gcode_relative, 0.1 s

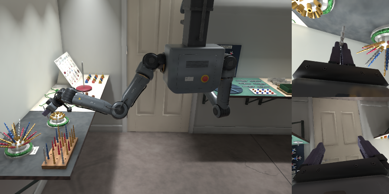R 521 -183 912, 77 10 -63, -16 99 -3, 94. L 78 888 912, 32 66 -68, -94 29 -17, 9. Base. Camera -1327 516 1594, 91 -17 -39, -17 -99 3

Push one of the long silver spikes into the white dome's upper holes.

T2 G91 G1 X21.5 Y4.7 Z-2.4 A-2.6 B-1.9 C-1.1 S0.0
